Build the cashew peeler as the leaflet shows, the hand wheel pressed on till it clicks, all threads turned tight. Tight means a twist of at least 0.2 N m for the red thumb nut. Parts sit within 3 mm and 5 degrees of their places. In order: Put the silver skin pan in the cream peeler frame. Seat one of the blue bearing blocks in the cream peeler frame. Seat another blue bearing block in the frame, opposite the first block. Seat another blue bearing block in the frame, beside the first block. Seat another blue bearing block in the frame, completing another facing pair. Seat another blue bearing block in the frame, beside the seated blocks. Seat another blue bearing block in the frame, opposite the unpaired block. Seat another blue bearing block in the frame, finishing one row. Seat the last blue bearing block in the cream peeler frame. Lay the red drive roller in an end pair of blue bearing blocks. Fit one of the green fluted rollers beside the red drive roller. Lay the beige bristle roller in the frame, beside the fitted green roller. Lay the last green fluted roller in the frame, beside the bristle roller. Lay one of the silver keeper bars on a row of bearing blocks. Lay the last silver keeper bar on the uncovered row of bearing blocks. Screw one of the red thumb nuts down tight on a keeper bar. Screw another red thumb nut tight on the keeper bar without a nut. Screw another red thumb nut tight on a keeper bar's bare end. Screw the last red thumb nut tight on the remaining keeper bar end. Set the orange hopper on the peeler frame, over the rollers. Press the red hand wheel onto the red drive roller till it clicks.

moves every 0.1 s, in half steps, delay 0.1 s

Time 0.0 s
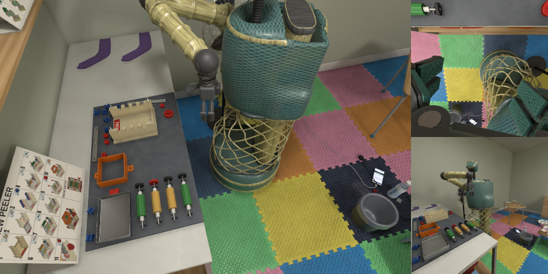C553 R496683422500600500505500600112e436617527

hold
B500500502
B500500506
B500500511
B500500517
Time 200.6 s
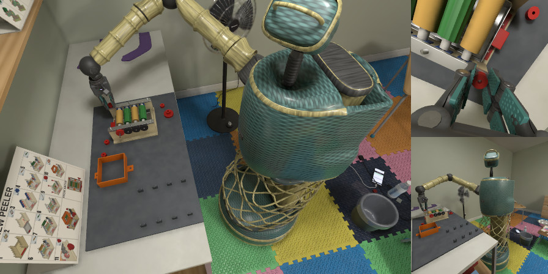C553 R364719470500600500406500465023e455618538

R500498497502606499500e500470474
R500498497502606499500
R500498497500606500500e500466472
R500498497502608499500
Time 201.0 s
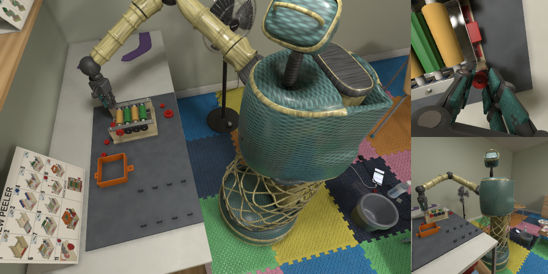C553 R364719470500600500409500542022e455612533

R500498497502608499500e501462463
R499498498502608499500
R499498498502608499500e500460456
R499498498503610500500
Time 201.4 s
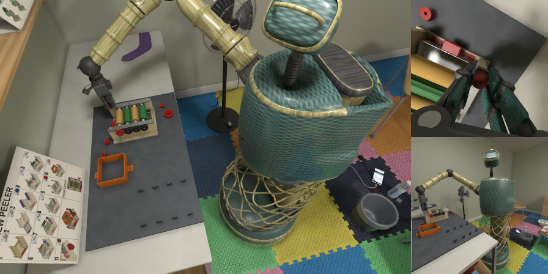C553 R364719470500600500479500598022e455602523

R499498498503614500500e501456442
R499498498503618500500
R500498500502618499500e500456430
R500498500502616499500e499460426
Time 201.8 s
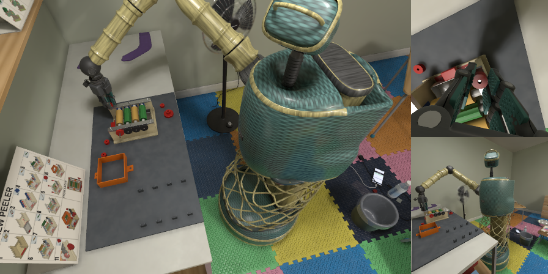C553 R364719470500600499553501585022e455595513

R500498500503616497500e498462419
R500498500503618497500e497466414
R500498500503618497500
R500498500503618497500e498474409
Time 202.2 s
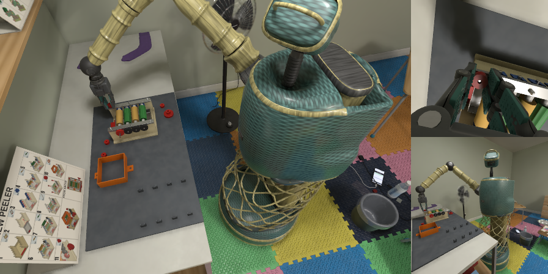C553 R364719470499600499599501511022e455587497

R502498499503618497500
R503498500503606497500e498484416
R502496499503562497500
hold
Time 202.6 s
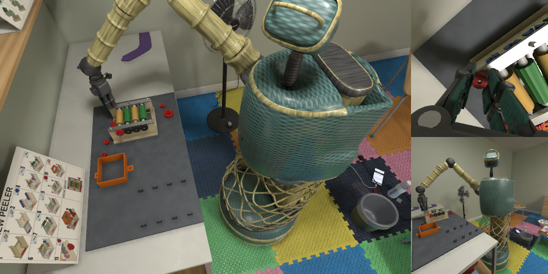C553 R364719470499600500569500428022e455582477

R503496500
R503496500500500500500
hold
R503496500500488500510
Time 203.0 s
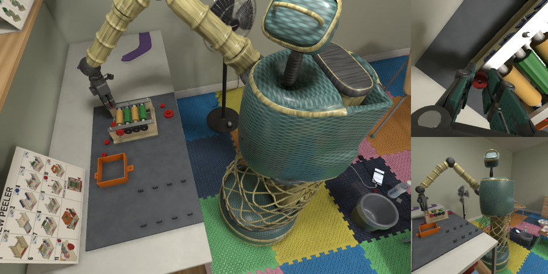C553 R364719470500600500566500425022e455582477

R502496499500444500507
R502498499500402500500e503512573
R500502500500384500500
R500502500500382500500e501526590
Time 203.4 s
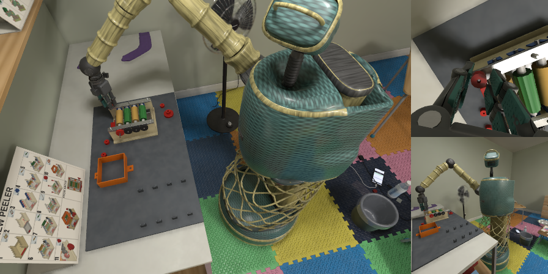C553 R364718470500600500594500467030e455583485

R502498499498384501500
R500498500498384501500
R500500500500382500500e499538578
R500502497500382500500
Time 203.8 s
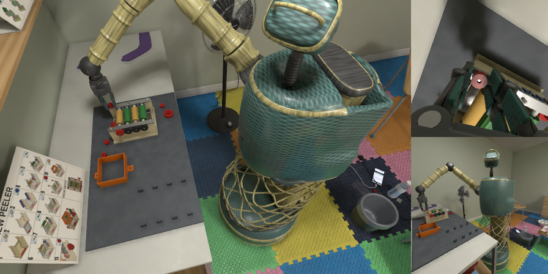C553 R364718470500600500584500554030e455589503

R500500500499384498500e499544571
R502498499499384498500
R502500499498386501500e501544558
R502502499498388501500
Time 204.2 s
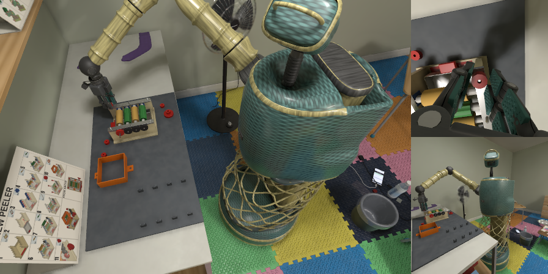C553 R364718470500600500500500600030e455601522

R500500500500390500500e500542547
R499498498500392500500
R502500499498394501500e498540538
R502500499498394501500
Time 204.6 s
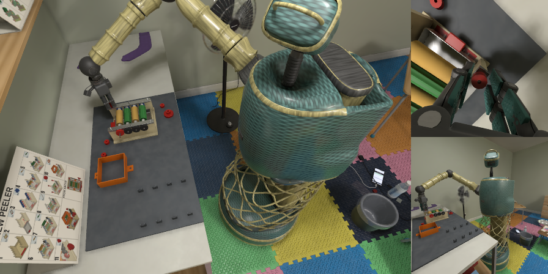C553 R364718470500600501433500574030e455607529

R500500500500394500500e498538530
R500500500500394500500
R502500499500394500500
R502498499500396500500e498532523
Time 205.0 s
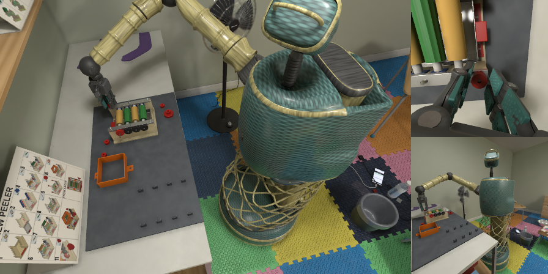C553 R364719470500600500400500503030e455615536

R502498499500408500500
R500502500497446500500
hold
R502498499500498500500
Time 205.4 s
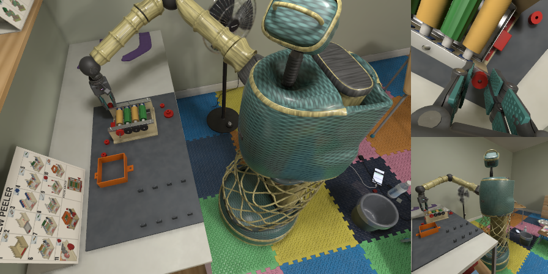C553 R364719470500600500413500451030e454621539

hold
R502500499500510500470
R500500497500550500500
R500498497502588499500e499478483
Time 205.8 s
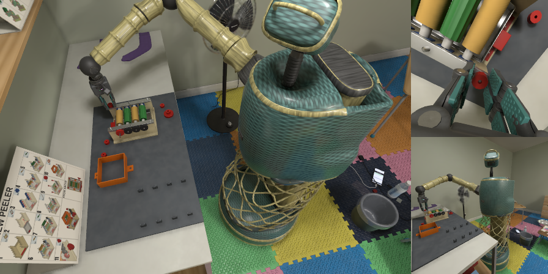C553 R364719470500600500409500458023e455620539

R502498499502604499500
R502498499502606499500
R502498499502606499500e501466473
R502498499502604499500
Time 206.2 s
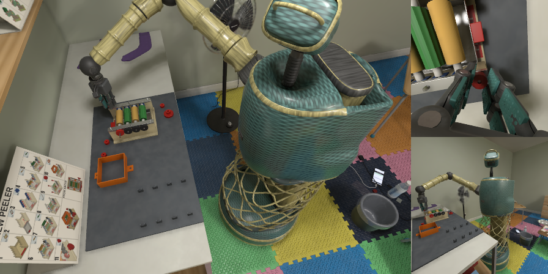C553 R364719470500600500410500543022e455613534

R502498499502606499500e500466469
R502498499502608499500
R502498499502610499500e500460459
R502498499503610497500
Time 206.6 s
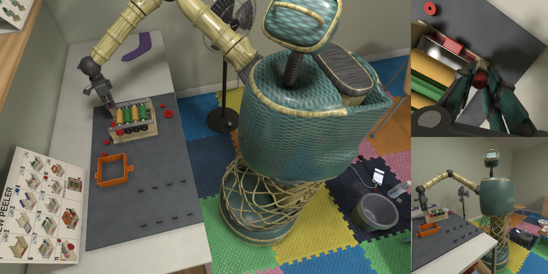C553 R364719470499600499460500592022e455606528

R502498499502612496500e498460450
R500498497502614499500
R502498499502614499500e499458439
R502498499502616499500
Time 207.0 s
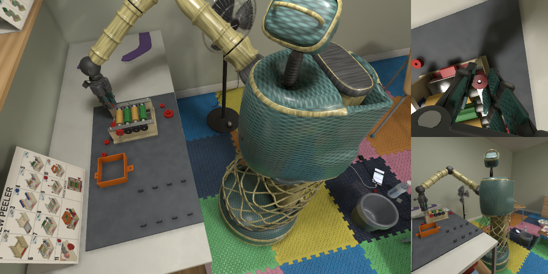C553 R364719470500600500544500590022e455597517

R502498499502616499500e500460428
R502496499502616499500
R502496499503616497500e497466420
R502496499503616497500
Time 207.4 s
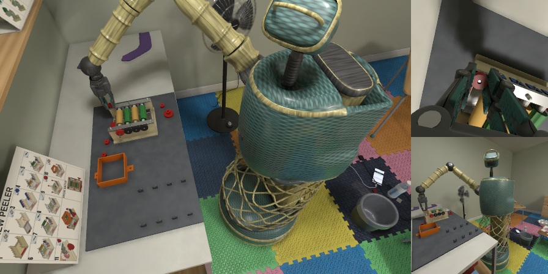C553 R364719470499600499597501522022e455589502

R502496499502616499500
R502496499502616499500e497480412
R500496497502604496500
R500498500500486500500
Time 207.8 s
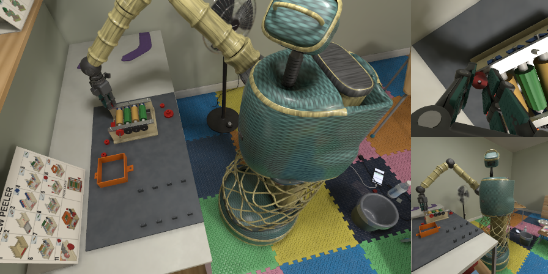C553 R364719470499600500575500434022e455582481

hold
hold
hold
hold
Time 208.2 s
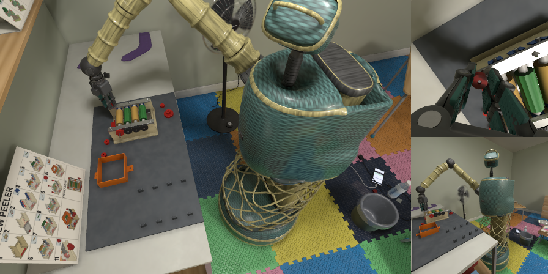C553 R364719470499600500588501453022e455583484

R502498499500522500500
R499498498500542500500e500494474
R500498497500534500500
hold
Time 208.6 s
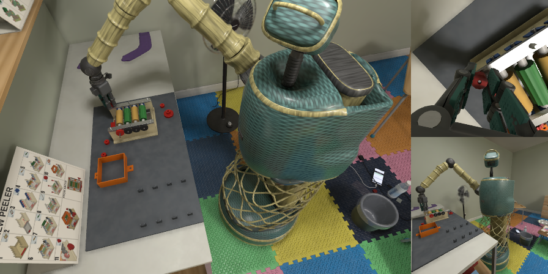C553 R364719470499600500579501438022e455582482

hold
R500498500500502500516
hold
hold
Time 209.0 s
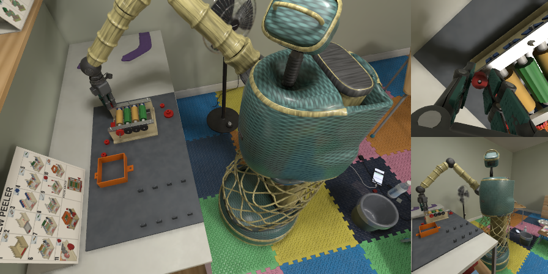C553 R364719470499600500577501436038e455582481

R502500499500502500500
R502496499
R500474500
R500456497500498500500
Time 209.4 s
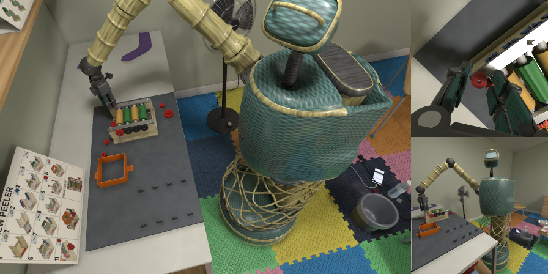C553 R364718470499600500576501435038e455582481

R499456480500486500500
R496470464500470500500
R495486460500454500500
R497498461500442500500e494512528
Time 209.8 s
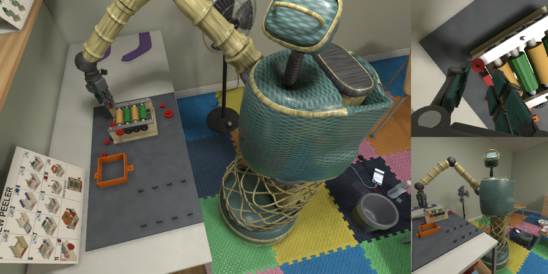C553 R364710463499600500588501453038e458579481

R498502466500438500500
R498504466499438498500
R496504464500436500500
R495504463498436501500e488520526
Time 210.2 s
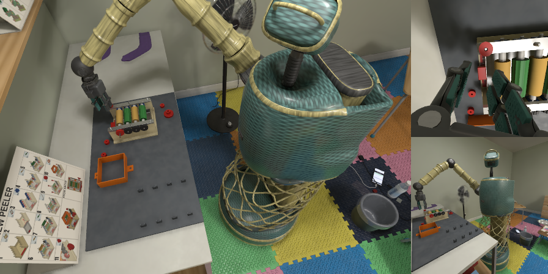C553 R363710457500600499600500493038e457582486

R498504463498438501500e484522528
R498506466500438500500e485522523
R496506464500438500500e484524518
R498506463500438500500e484524518
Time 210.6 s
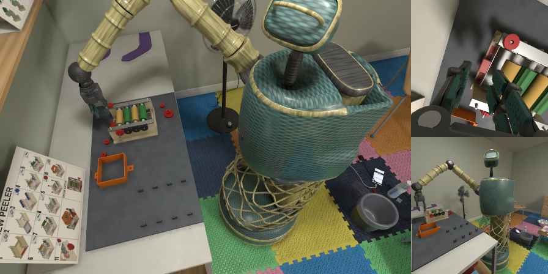C553 R362712448500600499589500546038e453587492

R498504463498436501500
R498504466498436501500
R498506466500438500500
R496506464500438500500e482528510
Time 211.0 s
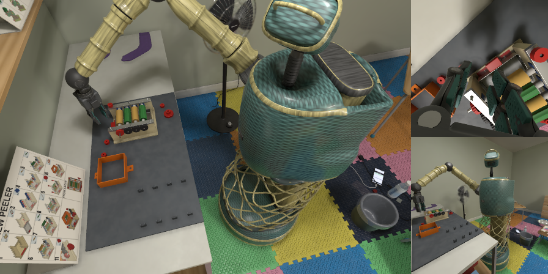C553 R362713441500600499561500579038e450591494

R498508463500438500500e482530512
R498510466498438501500e480530511
R498510466498436501500e481528508
R498512466500438500500e481528502
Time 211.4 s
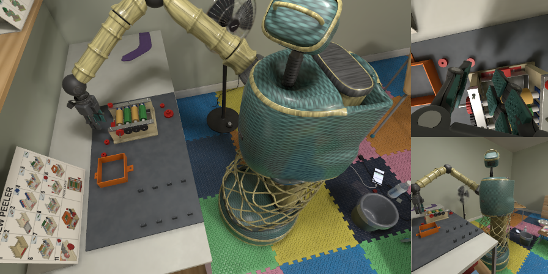C553 R361715432500600500511500599038e445599496

R496516470500448500500e482528500
R497520477498460501500
R501514489498478501500
R502504496
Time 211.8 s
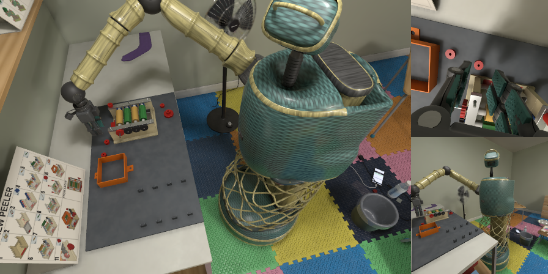C553 R360719427500600500481500598038e442603496

hold
hold
R501518502500500500500
R503538500
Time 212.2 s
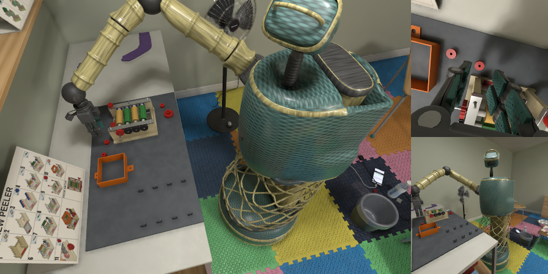C553 R361719427500600499480500598038e442603496

R502560499
R502574499500498500500e477534491
R502576499e475538492
R503568500e480534491
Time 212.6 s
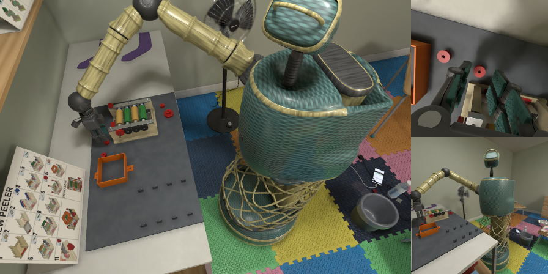C553 R361733427500600500479500598038e438609494

R503552500e485526491
R502536499501500502500e489518493
R500518500
hold
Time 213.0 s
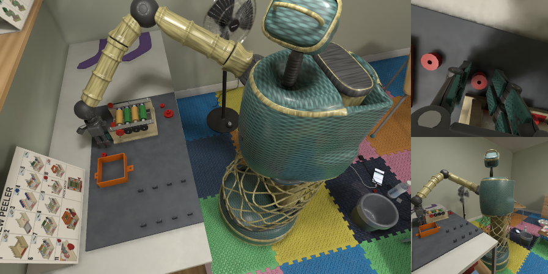C553 R361744427500600500479500598038e434615492

hold
hold
hold
R498478501
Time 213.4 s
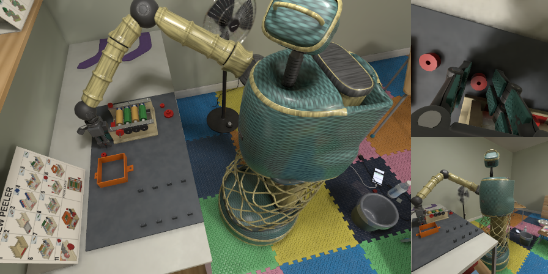C553 R361744427500600500479500598038e434615492

R493456504
R475444513
R458446524
R450454528
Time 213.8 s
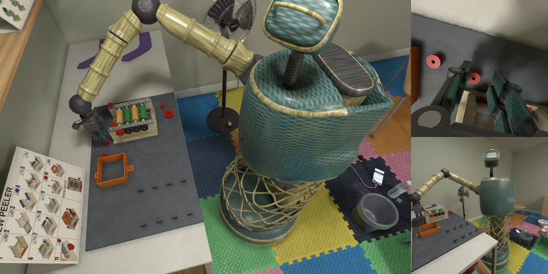C553 R356733430500600500479500598038e436612494

R453462528e499510514
R464470522
R471478516
R485488507
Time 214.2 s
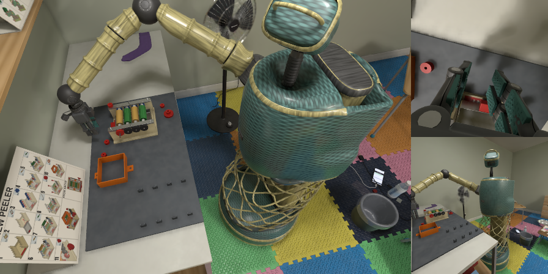C553 R348727435500600500479500598038e436613496

hold
hold
R516494492500498500500
R532492482500494500500
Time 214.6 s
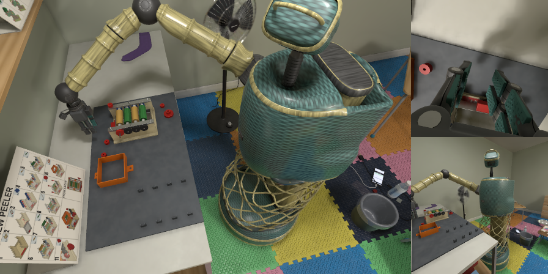C553 R348726435500600500479500598038e436613496

R547506472500488500500
R556526467500484500500
R550542472500484500500e498504501
R536546481500486500500e493514501
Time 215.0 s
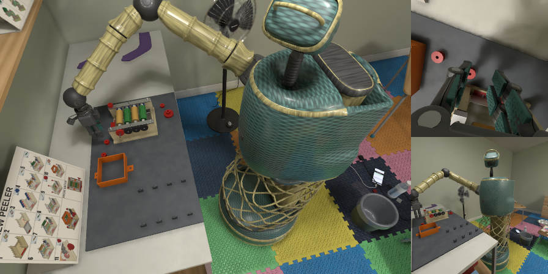C553 R357729430500600500470500595038e438610496

R521544488500488500500
R511536494499492498500
R503518497
hold
